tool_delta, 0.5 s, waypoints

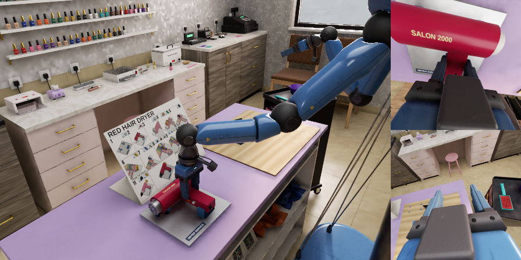R 470 345 1520, -63 47 62, 70 0 71, 68. L -43 653 799, -1 100 0, 63 0 78, 43. Base. Camera 730, -2 46 89, 100 4 0

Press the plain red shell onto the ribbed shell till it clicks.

R501497502500500500500 L499500504499499500490 B500500500
